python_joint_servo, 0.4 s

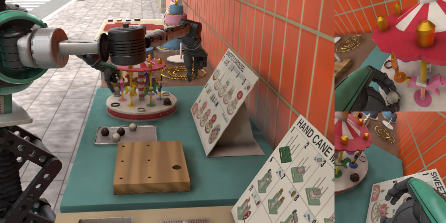R joints 100 46 -94 75 102 -53 -15, 637 -202 163, 0 0 -100, 76 65 0, 31, tips 15 24 125, 24 70 126, 6 70 126, -10 40 66, -22 39 59. L joints 98 62 -115 115 42 -42 94, 519 174 38, 5 -34 -94, -99 -16 1, 23, tips 15 -27 124, 24 -64 126, 6 -66 125, -10 -41 61, -21 -40 55. Torso joints 261. Base. Camera -222 -1306 573, 52 77 -37, 83 -56 -1
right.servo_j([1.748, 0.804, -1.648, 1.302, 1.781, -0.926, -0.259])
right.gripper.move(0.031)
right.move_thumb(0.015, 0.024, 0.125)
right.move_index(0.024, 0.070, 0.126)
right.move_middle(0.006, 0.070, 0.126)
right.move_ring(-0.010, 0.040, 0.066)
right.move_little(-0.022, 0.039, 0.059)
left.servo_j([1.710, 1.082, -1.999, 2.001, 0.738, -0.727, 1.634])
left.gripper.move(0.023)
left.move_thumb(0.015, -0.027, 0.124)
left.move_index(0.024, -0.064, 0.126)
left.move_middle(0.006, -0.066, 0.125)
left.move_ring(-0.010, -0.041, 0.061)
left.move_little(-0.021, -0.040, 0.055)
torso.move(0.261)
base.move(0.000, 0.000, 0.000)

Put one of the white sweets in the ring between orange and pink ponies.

right.move_index(0.024, 0.071, 0.126)
right.move_middle(0.007, 0.070, 0.126)
right.move_little(-0.021, 0.039, 0.058)
left.servo_j([1.682, 1.065, -2.002, 1.970, 0.709, -0.703, 1.650])
left.gripper.move(0.008)
left.move_thumb(0.016, -0.032, 0.123)
left.move_index(0.023, -0.061, 0.125)
left.move_middle(0.006, -0.065, 0.125)
left.move_little(-0.021, -0.039, 0.055)
